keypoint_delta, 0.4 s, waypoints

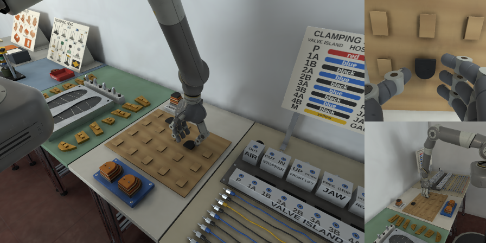R 35 593 676, -1 100 0, -80 -1 60, 47, tips 0 -36 176, 30 34 178, 0 34 178, -30 34 178. Base. Camera 1451, 0 60 80, 100 -1 0

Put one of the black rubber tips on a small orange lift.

R499530499506500499499500504t500500500i500500500m500500500r500500500
